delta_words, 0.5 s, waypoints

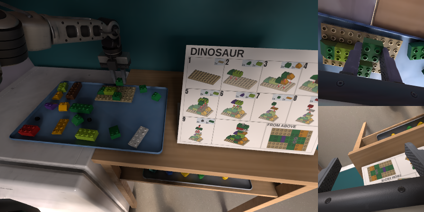R 351 200 61, 0 100 0, -97 0 26, 110. L -171 375 521, 0 100 0, 100 0 -9, 30. Base. Head 15 46. Camera 432, 0 72 70, 100 0 0

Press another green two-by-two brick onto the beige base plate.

R right 0 L down 19 near 1 tipaway 0 close 30 B500500500
